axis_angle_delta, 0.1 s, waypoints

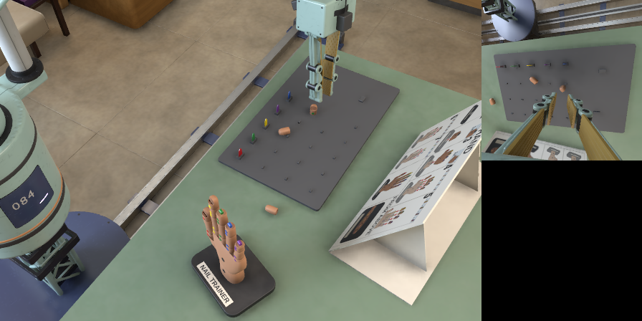R 596 591 92, 12 -19 -97, 19 97 -17, 30. Base. Camera 972 -275 968, -37 51 -78, 84 55 -5

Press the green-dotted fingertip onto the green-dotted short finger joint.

position: 0.5 -0.9 -0.2; rotation: 0.46 0.71 0.54 18.4
base: 0.0 -0.1 0.0
